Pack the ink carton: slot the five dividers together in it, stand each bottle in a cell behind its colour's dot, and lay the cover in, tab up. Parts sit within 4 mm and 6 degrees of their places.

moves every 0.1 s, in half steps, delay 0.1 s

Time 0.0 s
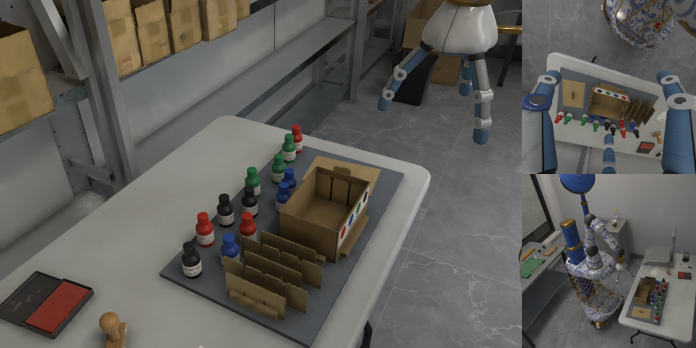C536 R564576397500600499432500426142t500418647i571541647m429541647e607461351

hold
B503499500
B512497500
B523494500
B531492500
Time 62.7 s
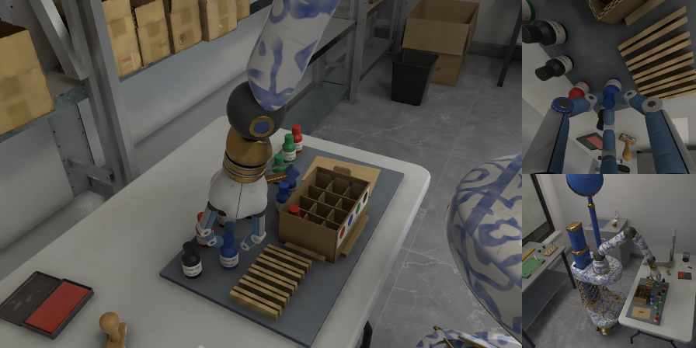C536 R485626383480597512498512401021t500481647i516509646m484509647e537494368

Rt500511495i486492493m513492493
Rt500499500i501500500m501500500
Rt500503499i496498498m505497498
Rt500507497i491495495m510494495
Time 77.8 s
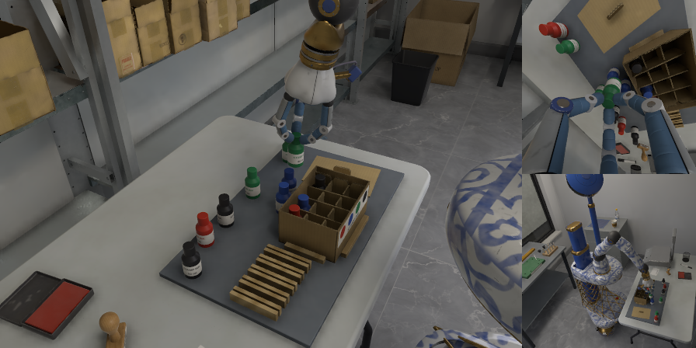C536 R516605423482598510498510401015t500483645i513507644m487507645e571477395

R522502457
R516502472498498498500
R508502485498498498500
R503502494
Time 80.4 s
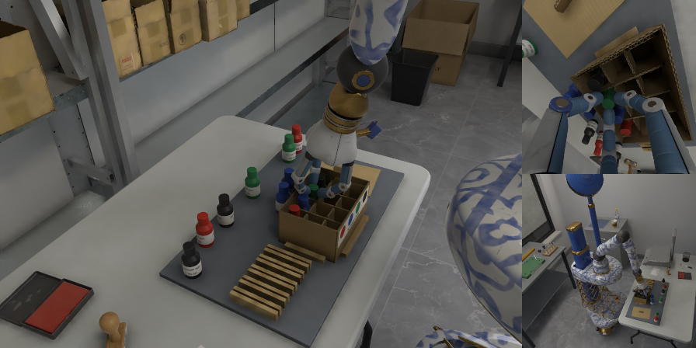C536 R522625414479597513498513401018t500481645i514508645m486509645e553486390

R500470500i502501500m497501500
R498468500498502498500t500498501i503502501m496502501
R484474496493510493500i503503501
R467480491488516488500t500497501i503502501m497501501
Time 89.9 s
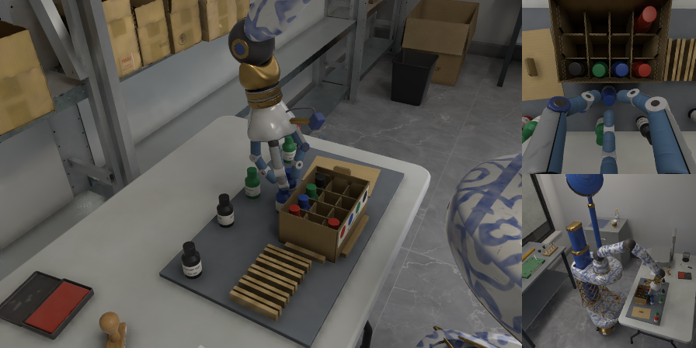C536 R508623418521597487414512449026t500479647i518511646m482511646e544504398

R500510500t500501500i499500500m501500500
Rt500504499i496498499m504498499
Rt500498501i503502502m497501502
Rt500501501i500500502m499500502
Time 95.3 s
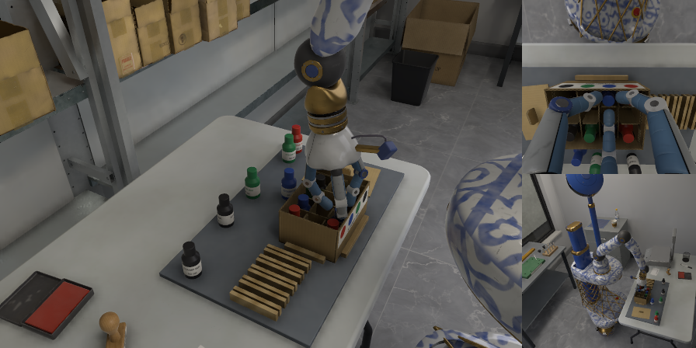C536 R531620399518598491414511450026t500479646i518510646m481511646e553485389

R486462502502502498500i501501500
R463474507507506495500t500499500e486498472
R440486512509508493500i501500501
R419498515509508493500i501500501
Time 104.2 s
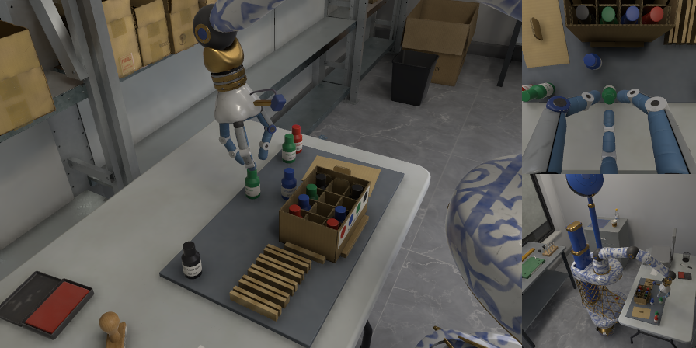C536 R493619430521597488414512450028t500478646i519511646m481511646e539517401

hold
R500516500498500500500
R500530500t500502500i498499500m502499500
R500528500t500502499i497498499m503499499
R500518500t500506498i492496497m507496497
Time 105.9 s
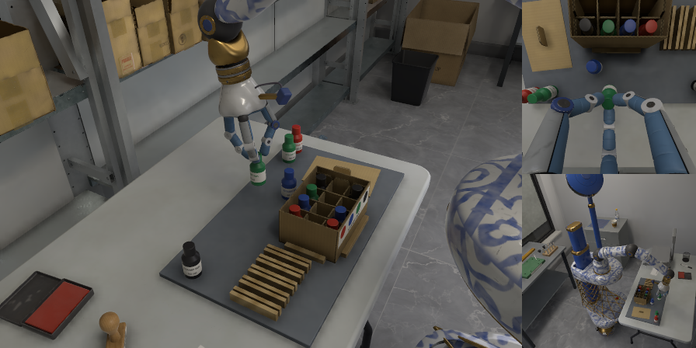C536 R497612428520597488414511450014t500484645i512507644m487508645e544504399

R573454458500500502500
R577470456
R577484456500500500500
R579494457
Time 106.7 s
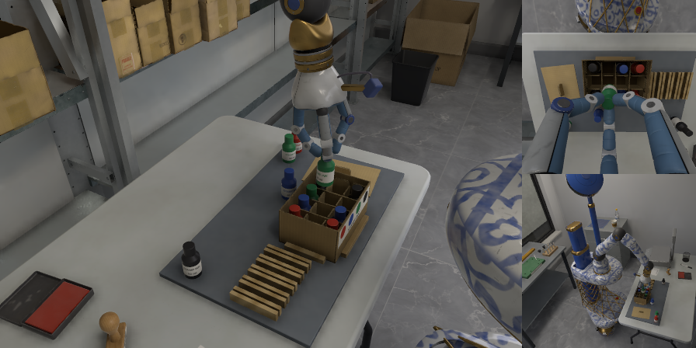C536 R530604410517598491414510450014t500484645i512507644m487508645e562478387

R535506481
R520504487
R509502495i492494496m509494495
hold
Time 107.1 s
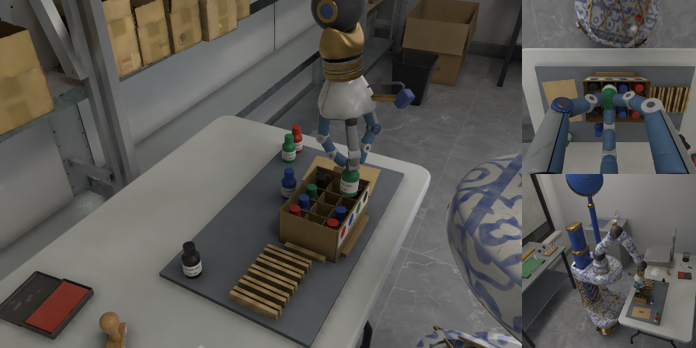C536 R536605406516598490414509450014t500484645i512507644m487508645e564476386

R500500500
hold
hold
R498510498504502499500
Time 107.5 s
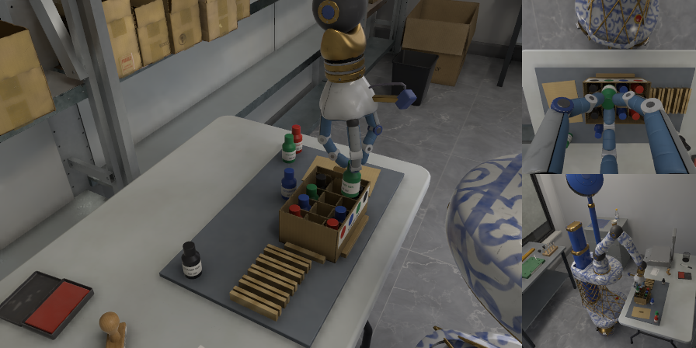C536 R536605406516598490414509450014t500483645i512507645m487508645e564476387

R498522498508502497500
R498532498
R500540500
R502546500
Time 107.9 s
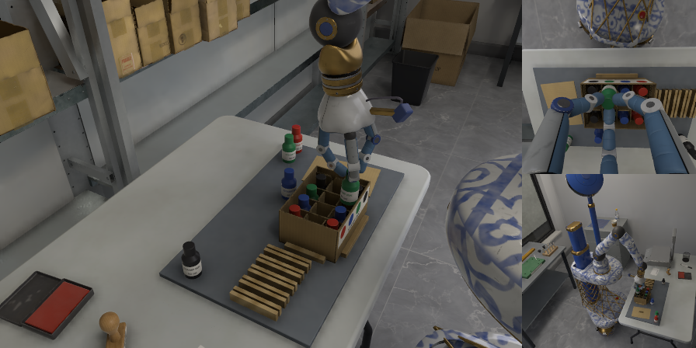C536 R536612406517598494414512451014t500483645i512507645m487508645e559480387

R500550500
R498546502499500496500
R498536502497500493500
R498528500
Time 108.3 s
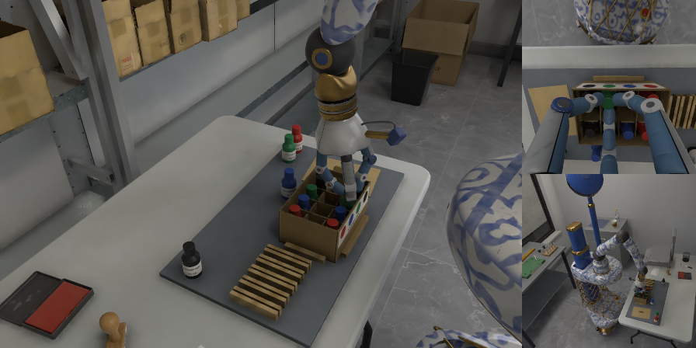C536 R536622406520598492414514451014t500483645i512507645m487508645e553487391

R498518500t500506497i494496497m507496496
R498508500t500502499i498498499m502498499
R498502502t500499500i501500500m499500500
Rt500499500i501501500m499501500
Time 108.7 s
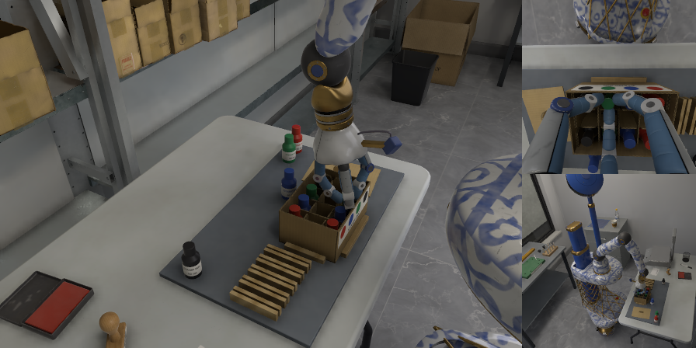C536 R536625406520598492414514451016t500482645i513507645m487508645e551489392

hold
hold
R500488500t500498500i501501500m498501500
R500476500
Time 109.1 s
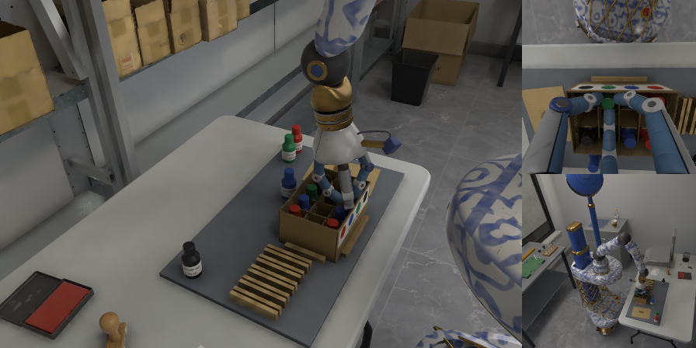C536 R536624406520598492414514451019t500481645i514508645m486509645e552489392

R500470500i502501500
R500468502500498500500i503502501m497501501
R498474516500492502500t500499501i504502501m497501501
R491480535499488504500t500498501
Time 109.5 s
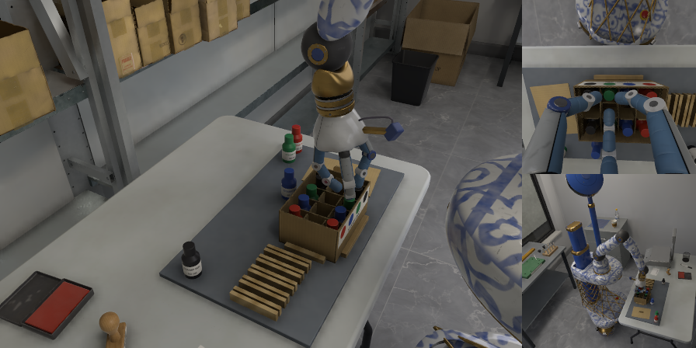C536 R535617407519598493415513449024t500479646i517510646m483510645e556484390

R484488558499484506500i502501501m498501501
R479494578501482508500
R477500590501482508500
R474502595501482508500
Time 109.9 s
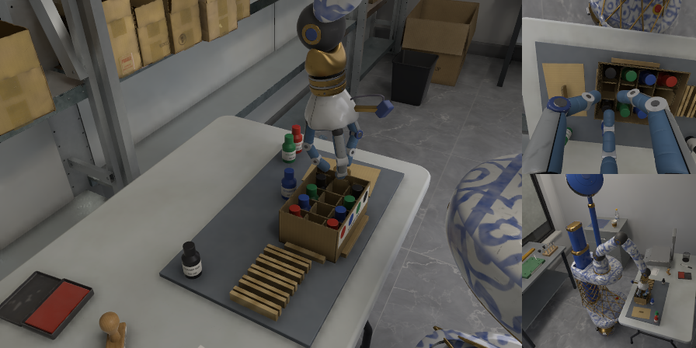C536 R531616423515599495422509438028t500478646i519511647m481511646e559487398

R474506597503482508500
R474508597503482508500
R474510595503482508500
R474510595503482510500
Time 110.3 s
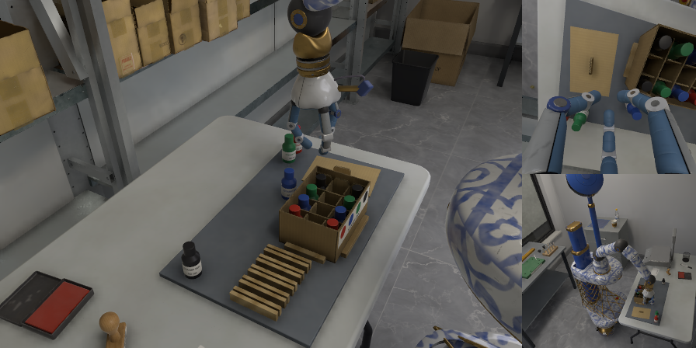C536 R525618445510599497431505428028t500478646i519511647m481511646e561496409

R472510595503482510500
R475510591503482508500
R479508580503482508500
R483508564503482508500
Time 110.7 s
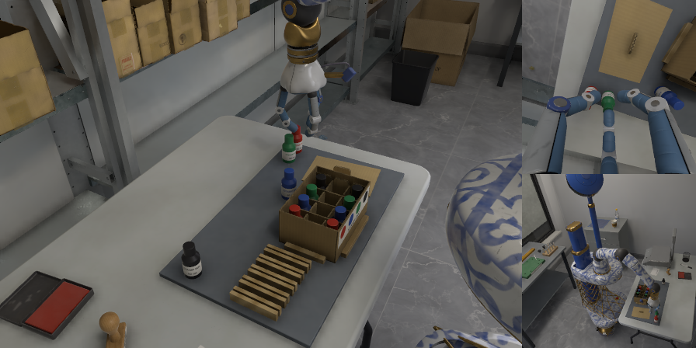C536 R520620464504600498441501419028t500478646i519511647m481511646e563509418

R488506543503486508500
R492502525501492506500
R494500511
R498502502
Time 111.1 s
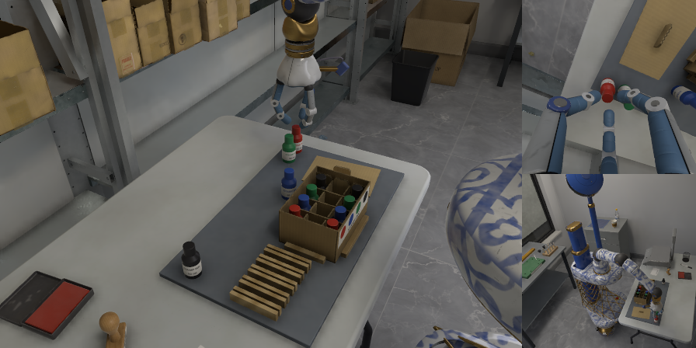C536 R517620471500600499447499415028t500478646i519511647m481511646e564514421

hold
hold
R500512500
R500522500t500502500i498499500m502499500
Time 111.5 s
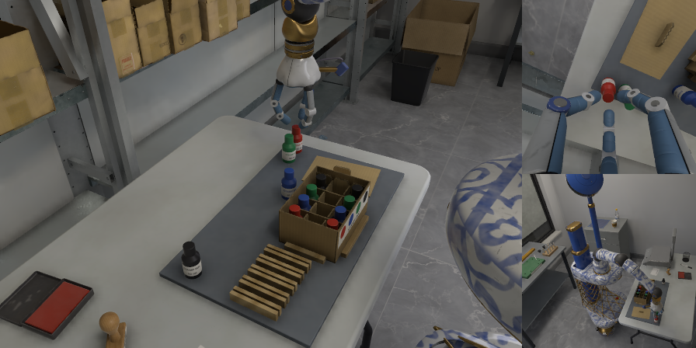C536 R517622471500600499447499415028t500478646i519511647m481511646e564514422

R498522500t500503499i496498499m503498499
R498514500t500502500i498499500m501499500
R500508500t500503499i496498498m503498499
Rt500506498i492495497m508496497
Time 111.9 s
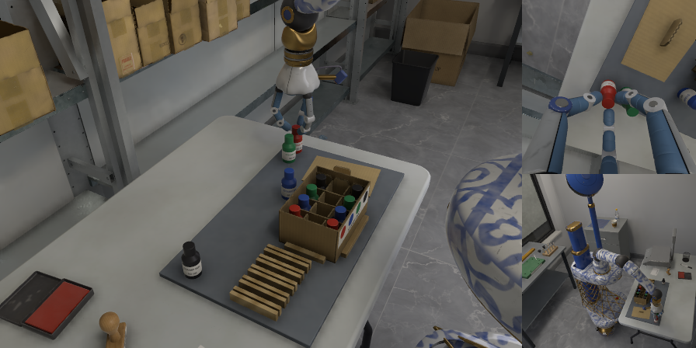C536 R517625471500600499447499415023t500480646i517510646m483510646e563517422

Rt500500501i501500501m500500501
Rt500500501i501501501m499501501
Rt500501499i498499499m502499499
Rt500508497i491495496m509495496
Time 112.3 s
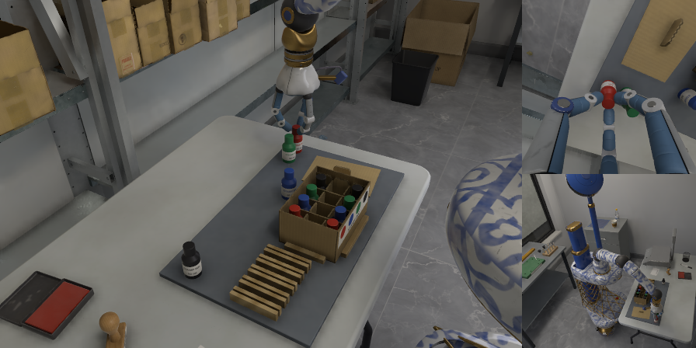C536 R517625471500600499447499415019t500482646i515509646m485509646e563517422

Rt500510495i487492493m513492493
R500490500t500509496
R500476500
R500460500i490494495
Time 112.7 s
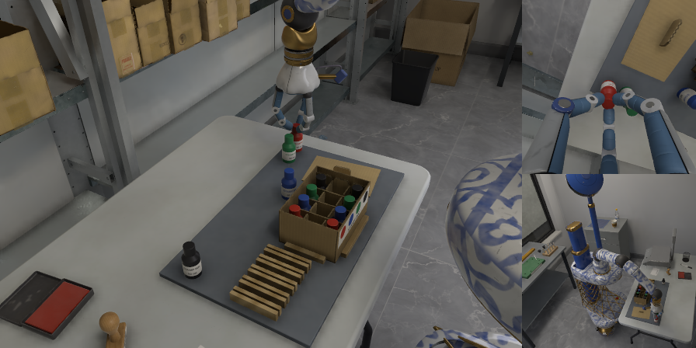C536 R517623471500600500447500415014t500484645i512507645m487507645e564515422

R500446500
R501440496
R501440490
R502446474500498500500
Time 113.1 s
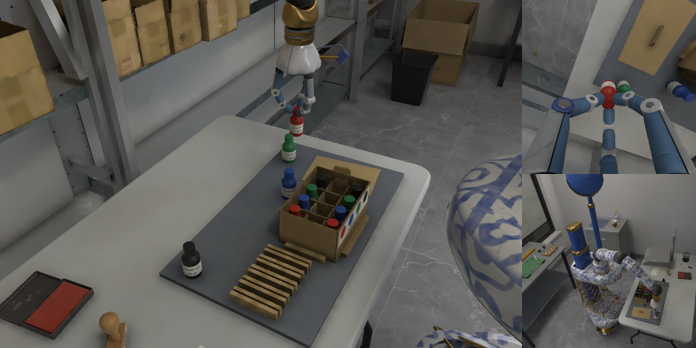C536 R517611470500600500447500415014t500484645i512507645m487507645e566507419

R501458450
R503468426
R503478409
R504486400
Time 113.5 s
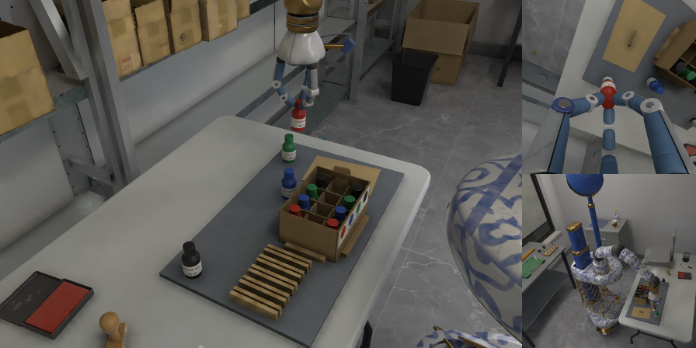C536 R518603455499600500448500415014t500484645i512507645m487507645e568493411

R505494398498498498500
R505498396
R505500396e493460447
R505502394
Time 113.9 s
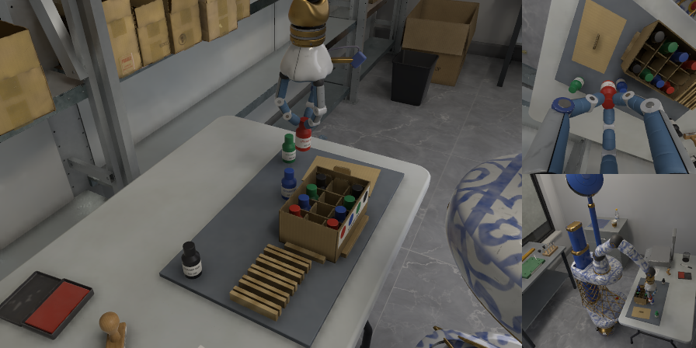C536 R519603432500600500449500414014t500484645i512507645m487507645e567483400

R503504395
R505506398
R505506398498498500500
R503506409
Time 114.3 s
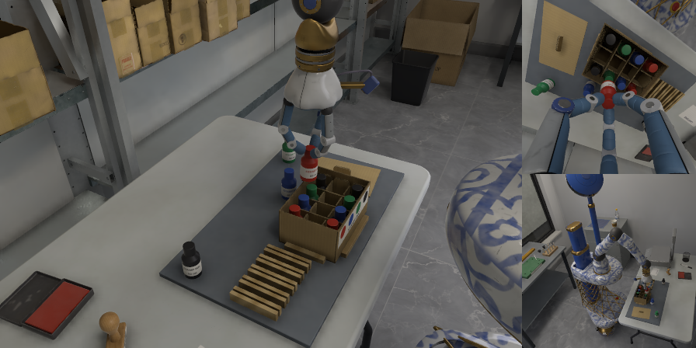C536 R520604409500600500449500414014t500484645i512507645m487507645e565477388

R503506424
R504504442
R503502464
R501502482
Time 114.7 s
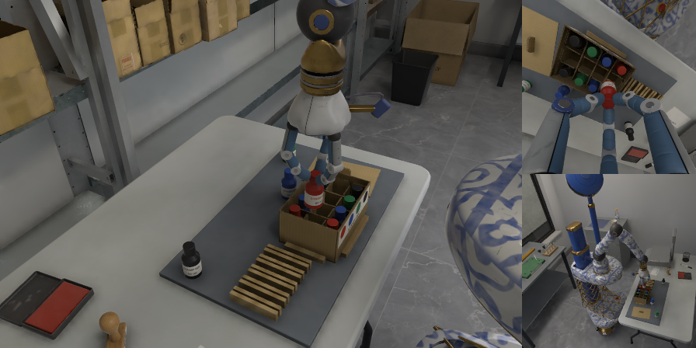C536 R520605396500600500449500414014t500484645i512507645m487507645e564474382

hold
hold
hold
R498510500498500498500
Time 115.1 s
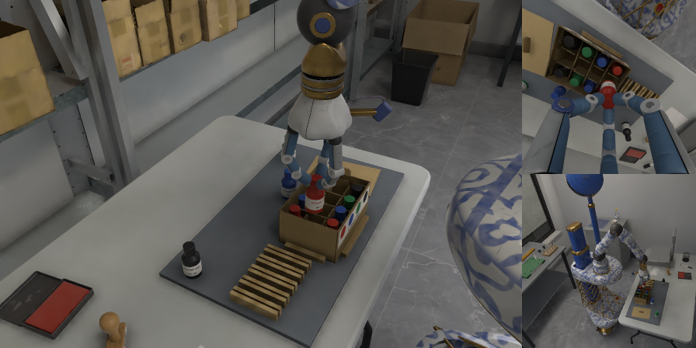C536 R520605395500600500449500414014t500484645i512507645m487507645e563475382

R498522500496500497500
R500534500
R500540500
R500546498
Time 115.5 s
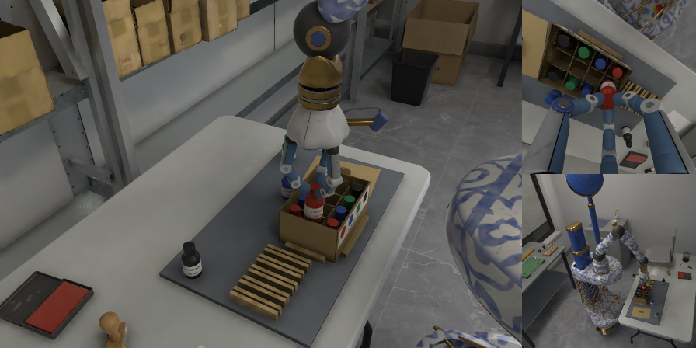C536 R520611395502600498449499414014t500484645i512507645m487507645e560478385

R500548500
R500544500
R500538500
R502528500
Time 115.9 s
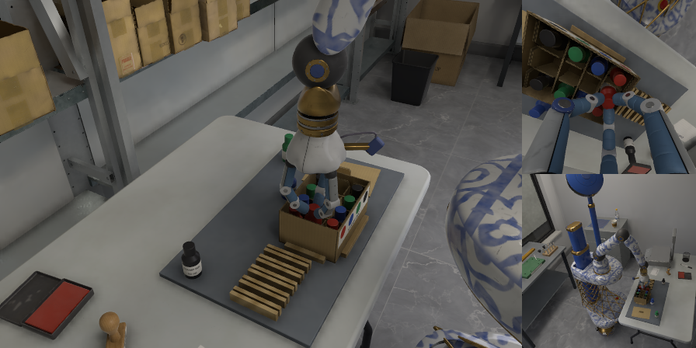C536 R520622395502600498449499414014t500484645i512507645m487507645e553485388

R502518500t500506497i492495495m508495496
Rt500502499i497498499m503498499
Rt500499500i501500500m499500500
R498500500t500499500i501501500m499501500
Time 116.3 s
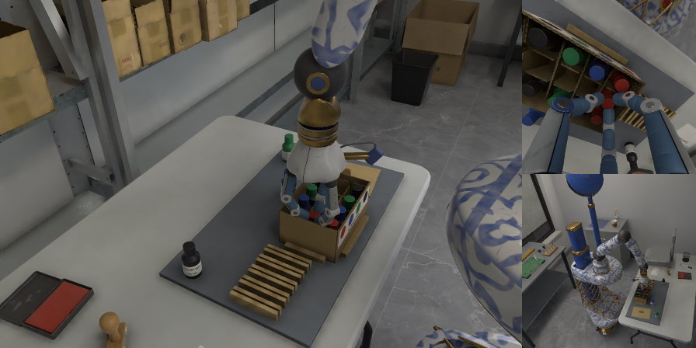C536 R520624395502600498449499414016t500483645i513507646m486508646e551487388

hold
R500500500
hold
R500496500t500498500i502501500m498502500
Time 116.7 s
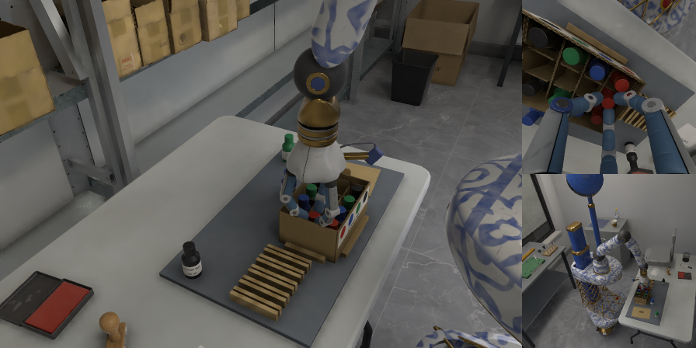C536 R520624395501600498449499414018t500482646i514508645m486508645e551487388

R500480500m497502500
R500464502
R495462518t500499500i503502500
R491472537t500498501i503502501m498501501
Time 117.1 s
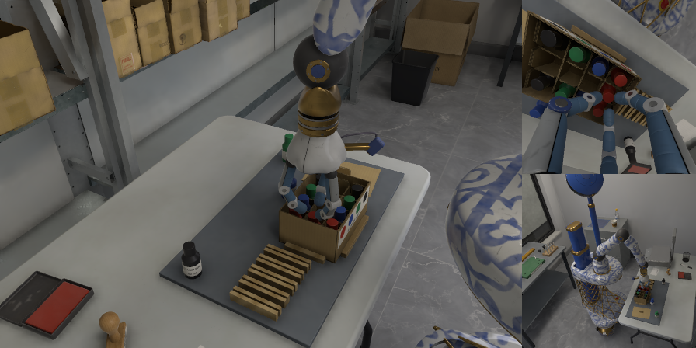C536 R520618396501600498449499414023t500480646i516509645m483510645e555483388

R485486561502500500500i503502501m498501501
R479496580m498501501
R477502592t500499500
R477508594
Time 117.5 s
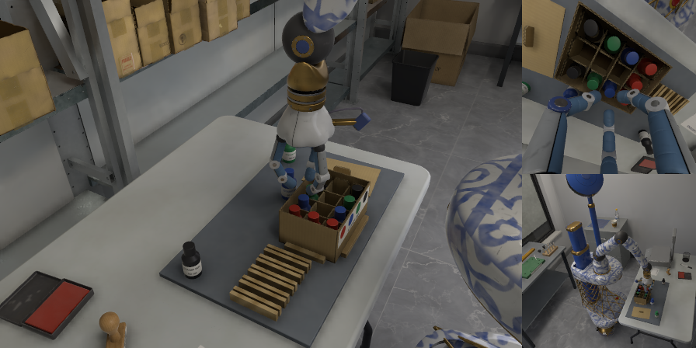C536 R515617413502600499449500414027t500478647i519511646m481511646e557487396

R478512582502500502500
R483516564
R490514545
R494512527
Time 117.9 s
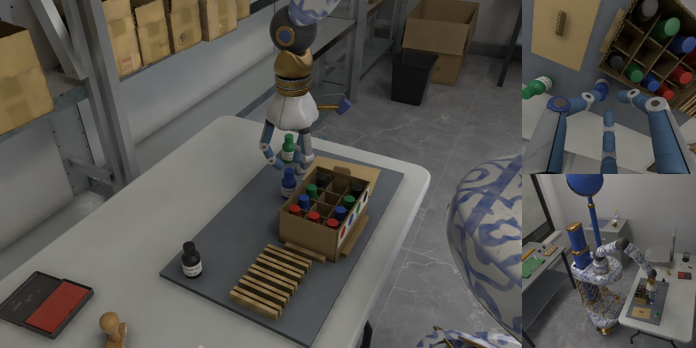C536 R512620428501600499449499414028t500478646i519511646m481511646e557494404

R498506512
hold
R500500500
hold
hold
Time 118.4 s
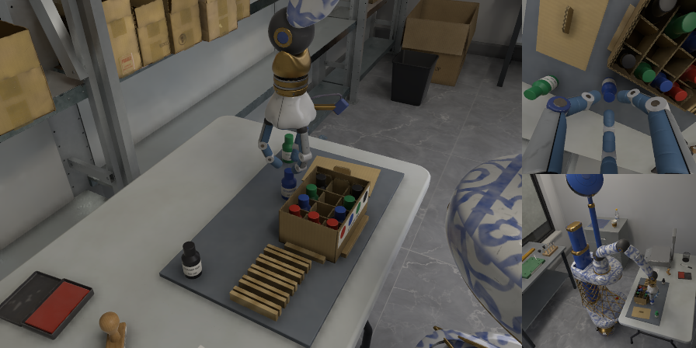C536 R511621429501600499449500414028t500478646i519511646m481511646e557495405

R500510498
R500522498t500502500i498499500m502499500
R500522500t500503499i497498499m503498499
R500514500t500501500i499499500m501499500
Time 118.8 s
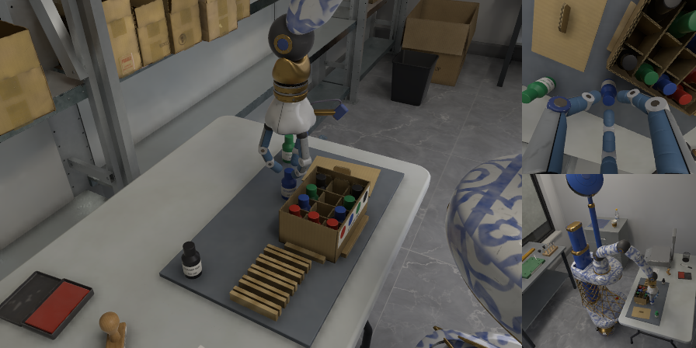C536 R511624429501600499449500414025t500479646i518510646m482510646e556498406

R500506500t500502499i497498499m503498499
Rt500506498i493496497m508496497
R500500500t500503501i498499501m502499501
Rt500502501i498499501m502499501
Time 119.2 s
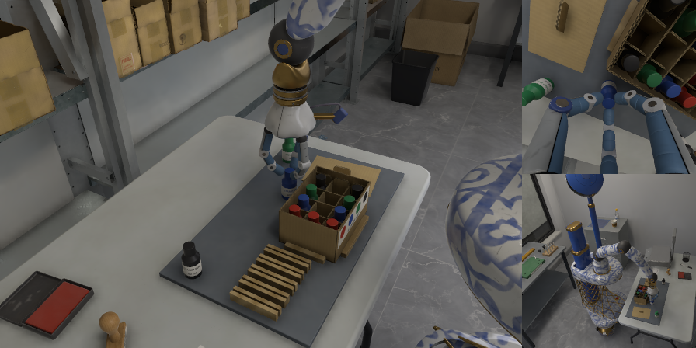C536 R511625429501600499449500414017t500483645i514508645m486508645e555498406

Rt500499500i499499500m501499500
Rt500504497i493496496m507496496
Rt500508495i489494493m511494493
Rt500508496
